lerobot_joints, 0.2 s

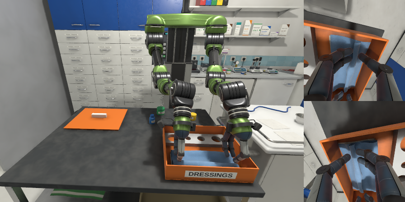R joints -10 47 57 -13 -59 -162, 813 -113 940, 12 0 -99, -99 10 -12, 14, tips 0 -18 145, 12 12 146, -12 14 146. L joints -13 49 54 -15 -58 -158, 815 82 941, 12 0 -99, 99 10 12, 13, tips 0 18 144, 12 -12 145, -12 -14 146. Torso joints 592. Base. Camera 1203 -208 1318, -92 -2 -39, -3 100 1
{"right_j1.pos": -10.4, "right_j2.pos": 47.5, "right_j3.pos": 56.8, "right_j4.pos": -13.3, "right_j5.pos": -59.2, "right_j6.pos": -161.5, "right_grip.pos": 11, "right_thumb_x.pos": 0.0, "right_thumb_y.pos": -17.5, "right_thumb_z.pos": 144.8, "right_index_x.pos": 11.5, "right_index_y.pos": 12.1, "right_index_z.pos": 145.6, "right_middle_x.pos": -11.5, "right_middle_y.pos": 14.1, "right_middle_z.pos": 146.2, "left_j1.pos": -13.0, "left_j2.pos": 48.9, "left_j3.pos": 54.2, "left_j4.pos": -15.4, "left_j5.pos": -58.3, "left_j6.pos": -158.0, "left_grip.pos": 11, "left_thumb_x.pos": 0.0, "left_thumb_y.pos": 17.7, "left_thumb_z.pos": 144.5, "left_index_x.pos": 11.5, "left_index_y.pos": -12.0, "left_index_z.pos": 145.5, "left_middle_x.pos": -11.5, "left_middle_y.pos": -13.6, "left_middle_z.pos": 145.7, "t1.pos": 592.0, "forward.pos": 0.0, "left.pos": 0.0, "turn_left.pos": 0.0}

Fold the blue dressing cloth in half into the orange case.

{"right_j1.pos": -10.8, "right_j2.pos": 45.3, "right_j3.pos": 64.7, "right_j4.pos": -13.8, "right_j5.pos": -63.1, "right_j6.pos": -161.7, "right_grip.pos": 20, "right_thumb_x.pos": 0.0, "right_thumb_y.pos": -22.3, "right_thumb_z.pos": 145.6, "right_index_x.pos": 11.5, "right_index_y.pos": 21.9, "right_index_z.pos": 146.1, "right_middle_x.pos": -11.5, "right_middle_y.pos": 20.1, "right_middle_z.pos": 147.2, "left_j1.pos": -13.4, "left_j2.pos": 46.6, "left_j3.pos": 62.5, "left_j4.pos": -15.9, "left_j5.pos": -62.3, "left_j6.pos": -158.4, "left_grip.pos": 21, "left_thumb_x.pos": 0.0, "left_thumb_y.pos": 22.4, "left_thumb_z.pos": 145.3, "left_index_x.pos": 11.5, "left_index_y.pos": -21.7, "left_index_z.pos": 146.0, "left_middle_x.pos": -11.5, "left_middle_y.pos": -20.6, "left_middle_z.pos": 146.7, "t1.pos": 591.9, "forward.pos": 0.0, "left.pos": -0.1, "turn_left.pos": 0.0}
